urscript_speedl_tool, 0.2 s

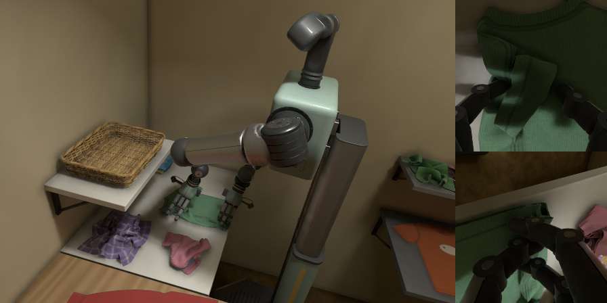R 111 1003 1002, -34 82 -46, -13 -53 -84, 0, tips 0 5 142, 23 -13 139, 0 16 152, -23 -14 139. L -92 1003 1073, -32 95 2, 30 8 95, 50, tips 0 35 145, 23 -102 129, 0 -33 147, -23 -101 131. Base. Camera 1833, 7 53 84, 99 -13 0

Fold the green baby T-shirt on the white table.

speedl(in_tool([0.000, 0.000, 0.000, 0.00, 0.00, 0.00]), a=5) # right
rq_move(254) # right
set_thumb([0.000, 0.000, 0.000]) # right
set_index([0.000, 0.000, 0.000]) # right
set_middle([0.000, 0.000, 0.000]) # right
set_ring([0.000, 0.000, 0.000]) # right
speedl(in_tool([0.004, 0.050, -0.008, -0.05, 0.07, -0.02]), a=5) # left
rq_move(153) # left
set_thumb([0.000, 0.000, 0.000]) # left
set_index([0.000, 0.000, 0.000]) # left
set_middle([0.000, 0.000, 0.000]) # left
set_ring([0.000, 0.000, 0.000]) # left
set_base([0.000, 0.000, 0.00])
